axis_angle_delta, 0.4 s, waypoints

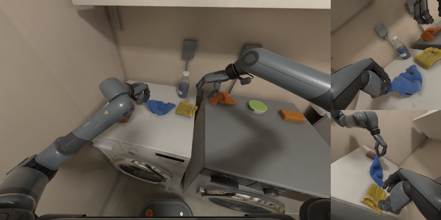R 569 -197 1024, 2 11 -99, 45 89 11, 31, tips 17 23 124, 26 71 125, 6 71 124, -15 71 121. L 586 106 983, 27 -12 -96, -89 35 -29, 0, tips 15 -46 120, 24 -56 124, 6 -56 124, -13 -52 121. Base. Head 0 46. Camera 131 0 1365, 70 0 -72, 0 -100 0

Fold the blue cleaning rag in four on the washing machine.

right position: 0.0 0.0 0.0; thumb: 0.0 0.0 0.0; index: 0.0 -0.1 0.0; middle: 0.0 -0.1 0.0; ring: 0.1 -0.1 0.0
left position: -3.8 2.5 -4.3; rotation: 0.17 0.45 0.87 10.3; thumb: 0.4 -1.5 -0.7; index: -0.1 1.4 -0.6; middle: 0.0 0.5 -0.2; ring: 0.0 0.0 0.0
base: 0.0 0.0 0.0
